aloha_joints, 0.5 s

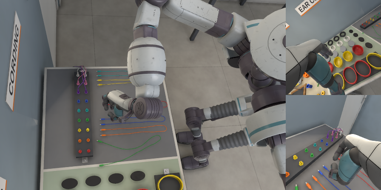R joints 141 19 -111 112 -110 100 -14, 714 10 47, 29 11 -95, 38 -93 0, 1, tips 24 43 133, 27 74 135, 9 54 93. L joints 4 69 77 133 89 -100 22, 435 518 253, 0 0 -100, -100 0 0, 119, tips 21 14 152, 30 -130 154, 6 -130 154. Torso joints 281. Base. Camera 805 437 1068, -22 -44 -87, -98 11 19
[0.075, 1.201, 1.337, 2.315, 1.550, -1.743, 0.387, 1.00, 0.021, 0.014, 0.152, 0.030, -0.130, 0.154, 0.006, -0.130, 0.154, 2.463, 0.325, -1.935, 1.960, -1.925, 1.752, -0.240, 0.01, 0.024, 0.043, 0.133, 0.027, 0.074, 0.135, 0.009, 0.054, 0.093, 0.281, 0.000, 0.000, 0.000]

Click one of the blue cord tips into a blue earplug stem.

[0.077, 1.203, 1.339, 2.314, 1.552, -1.744, 0.389, 1.00, 0.021, 0.014, 0.152, 0.030, -0.130, 0.154, 0.006, -0.130, 0.154, 2.492, 0.256, -2.018, 1.968, -1.911, 1.729, 0.016, 0.01, 0.024, 0.043, 0.133, 0.027, 0.074, 0.135, 0.009, 0.054, 0.093, 0.280, 0.000, 0.000, 0.000]
